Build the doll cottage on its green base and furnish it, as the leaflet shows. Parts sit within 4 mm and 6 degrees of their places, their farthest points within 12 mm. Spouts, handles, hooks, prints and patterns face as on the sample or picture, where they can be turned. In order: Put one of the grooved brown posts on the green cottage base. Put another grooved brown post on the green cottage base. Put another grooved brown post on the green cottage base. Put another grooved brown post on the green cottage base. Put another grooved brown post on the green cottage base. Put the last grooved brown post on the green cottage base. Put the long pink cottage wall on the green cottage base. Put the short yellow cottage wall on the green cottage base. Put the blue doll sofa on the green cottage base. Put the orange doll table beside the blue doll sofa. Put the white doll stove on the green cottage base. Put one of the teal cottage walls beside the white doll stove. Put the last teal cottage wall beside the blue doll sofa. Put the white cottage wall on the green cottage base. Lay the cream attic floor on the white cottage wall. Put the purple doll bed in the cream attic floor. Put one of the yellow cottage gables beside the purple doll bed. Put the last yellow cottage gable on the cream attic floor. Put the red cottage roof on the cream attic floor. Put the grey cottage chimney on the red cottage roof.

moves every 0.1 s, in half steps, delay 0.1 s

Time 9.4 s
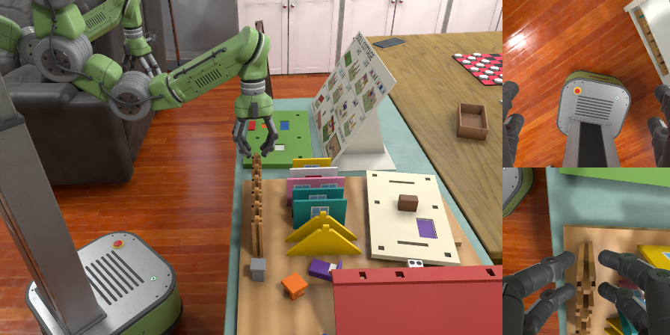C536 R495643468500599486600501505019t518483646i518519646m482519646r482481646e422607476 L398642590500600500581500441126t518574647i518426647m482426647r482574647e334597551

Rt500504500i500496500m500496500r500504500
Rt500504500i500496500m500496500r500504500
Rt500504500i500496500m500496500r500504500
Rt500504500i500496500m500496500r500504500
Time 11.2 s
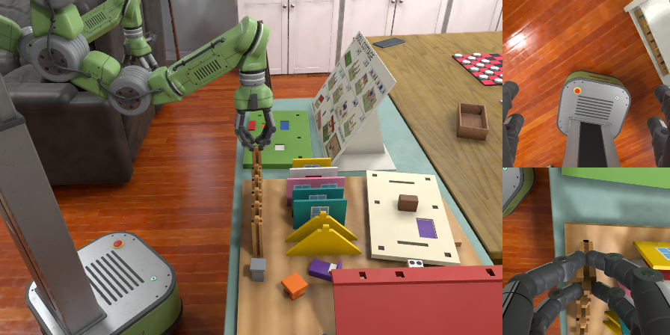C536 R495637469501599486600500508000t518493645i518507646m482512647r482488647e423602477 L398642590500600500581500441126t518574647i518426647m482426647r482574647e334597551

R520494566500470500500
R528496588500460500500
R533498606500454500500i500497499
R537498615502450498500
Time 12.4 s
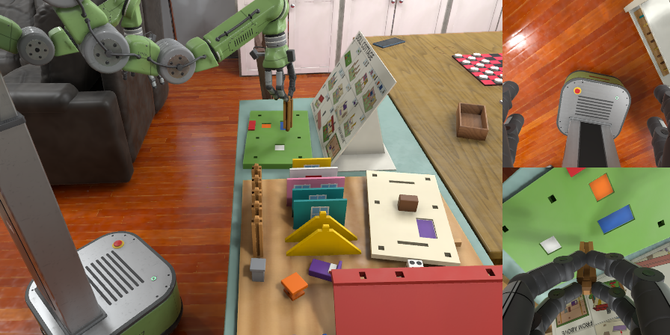C536 R519636537512599493544502590000t518494646i518507646m482512647r482488647e448592506 L398642590500600500581500441126t518574647i518426647m482426647r482574647e334597551

R533496602502454498500
R527498584502462498500
R521502561504472497500
R513506536504482497500
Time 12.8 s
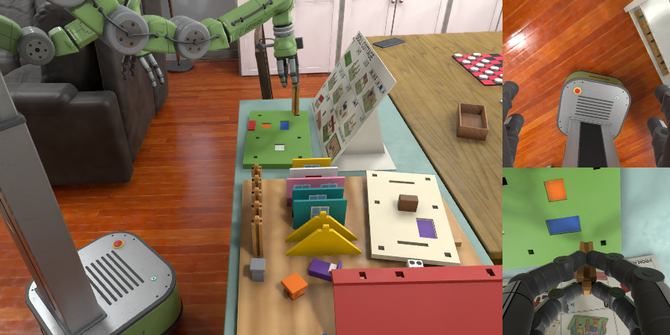C536 R526636558513599497514501599000t518494646i518507646m482512647r482488647e455581517 L398642590500600500581500441126t518574647i518426647m482426647r482574647e334597551

R505510515
R500508502502496500500 L498498498
hold
R500500498
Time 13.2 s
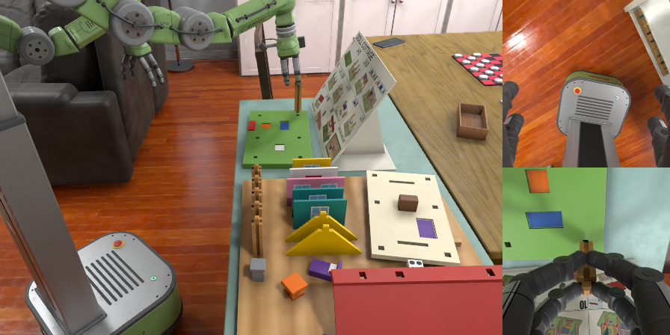C536 R527638562513599499507500600000t518494646i518507646m482512647r482488647e455580518 L398642590500600500581500441126t518574647i518426647m482426647r482574647e334597551

hold
hold
R495500497500502498500
R495502495
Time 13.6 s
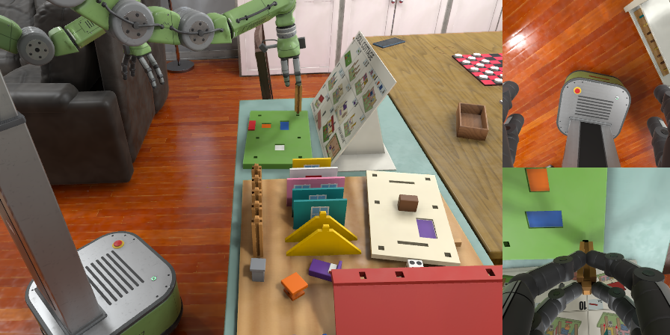C536 R527638562514599499508500600000t518494646i518507646m482512647r482488647e455581518 L398642590500600500581500441126t518574647i518426647m482426647r482574647e334597551

R495506497
R498506498
R498508498
R498508498
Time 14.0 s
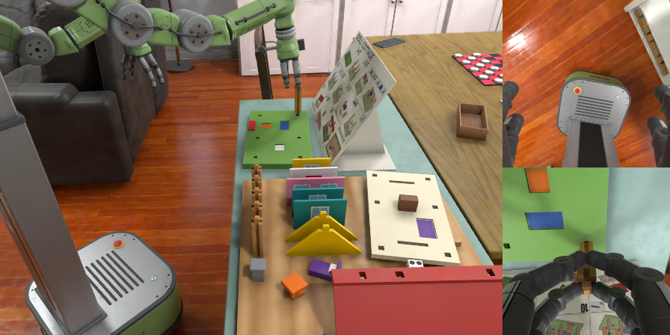C536 R527640561514599499508500600000t518494646i518507646m482512647r482488647e455582517 L398642590500600500581500441126t518574647i518426647m482426647r482574647e334597551

R498512498
R496516499
R493520497
R493522497
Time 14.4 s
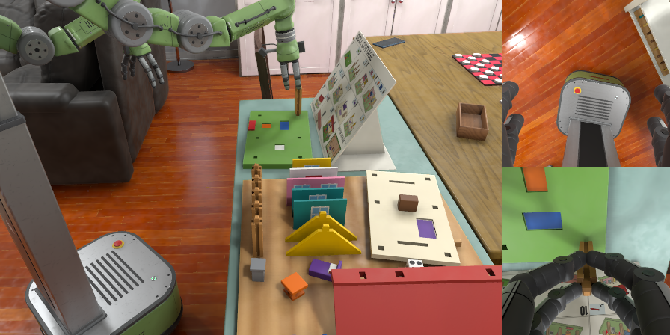C536 R527642561515599499508500600000t518494646i518507646m482513647r482488647e455582517 L398642590500600500581500441126t518574647i518426647m482426647r482574647e334597551

R495522497
R495522497
hold
hold
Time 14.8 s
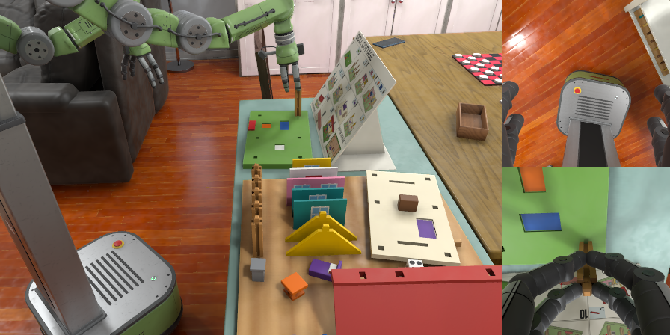C536 R527643561516599499508500600000t518494646i518507646m482513647r482488647e455583517 L398642590500600500581500441126t518574647i518426647m482426647r482574647e334597551

R495504497r500507498
R497496496t500499500i500500499m500495499r500504499
Rt500493500i500506500m500501499r500499499
R498496498t500490501i500509501m500504500r500496500
